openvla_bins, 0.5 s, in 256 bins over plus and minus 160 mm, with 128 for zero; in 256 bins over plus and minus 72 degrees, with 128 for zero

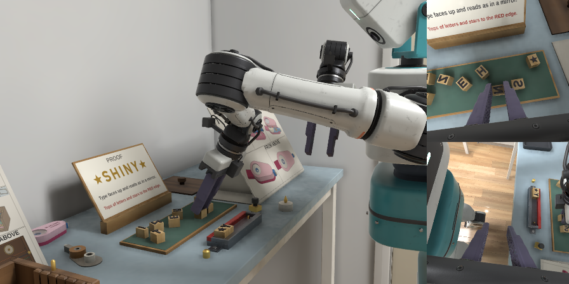R 249 19 1053, -21 94 -28, -88 -6 47, 40. L -32 159 1109, -40 83 40, 50 -16 85, 25. Base. Camera 391, -3 -98 -18

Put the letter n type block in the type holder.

128 128 128 128 128 128 79 131 103 118 125 139 128 0 128 128 128
